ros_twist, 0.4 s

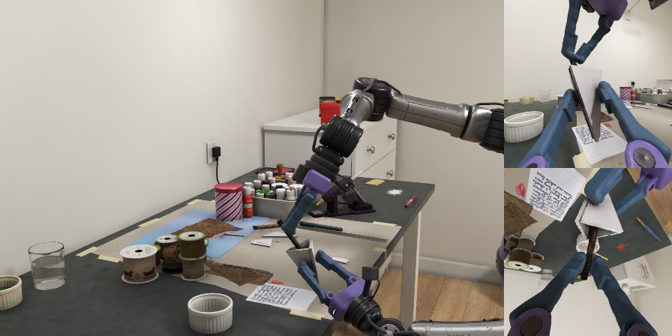R 645 -169 191, 53 -1 -85, 29 94 18, 9. L 604 -140 113, 38 -81 44, -92 -31 22, 33. Camera 1039 824 550, -30 -93 -22, -95 31 -2

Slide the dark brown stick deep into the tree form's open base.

right_twist: {linear: {x: -0.014, y: 0.007, z: -0.038}, angular: {x: 0.00, y: 0.00, z: 0.00}}
right_gripper: {position: 0.006}
left_twist: {linear: {x: 0.000, y: 0.000, z: 0.000}, angular: {x: 0.00, y: 0.00, z: 0.00}}
left_gripper: {position: 0.033}
